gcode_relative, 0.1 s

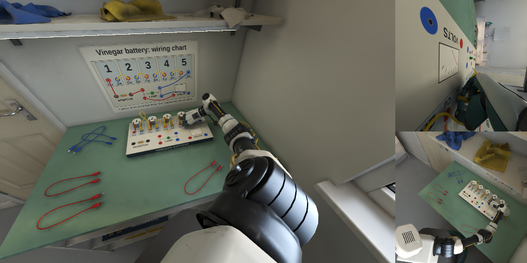R 529 -534 891, 74 -6 -67, 8 100 0, 2, tips 17 35 105, 18 59 107, 6 44 69, -10 41 60, -21 40 55. Base. Head -50 45. Camera 53 -69 1483, 44 -54 -72, -77 -64 1

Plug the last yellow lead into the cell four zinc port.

G91 G1 X-3.2 Y0.1 Z4.4 A0.0 B0.0 C0.0 S14.5
M100 (thumb) 0.9 -0.8 -0.2
M100 (index) 0.0 1.3 -0.4
